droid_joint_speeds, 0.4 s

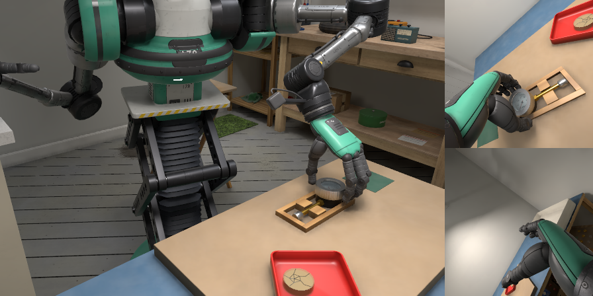R joints -30 2 65 143 -70 48 -143, 318 -385 1099, 70 71 10, 71 -70 4, 96, tips 15 -12 123, 21 106 124, 4 106 125, -13 107 122, -28 104 102. L joints 104 46 -111 114 50 -73 97, 522 153 878, -1 -2 -100, -95 -32 1, 65, tips 15 -7 124, 21 -87 126, 4 -86 125, -12 -88 122, -27 -90 109. Torso joints 237. Base. Camera 1026 -291 1248, -84 36 -41, 39 92 1

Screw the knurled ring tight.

[0.00, 0.01, 0.01, 0.01, 0.00, 0.00, 0.01, 0.00, 0.000, 0.000, 0.000, 0.000, 0.000, 0.000, 0.000, 0.000, 0.000, 0.000, 0.000, 0.000, 0.000, 0.000, 0.000, -0.18, -0.64, 0.24, -0.74, 0.63, -1.10, 1.53, 0.32, 0.000, 0.000, 0.000, 0.000, 0.000, 0.000, 0.000, 0.000, 0.000, 0.000, 0.000, 0.000, 0.000, 0.000, 0.000, -0.004, 0.000, 0.000, 0.000]
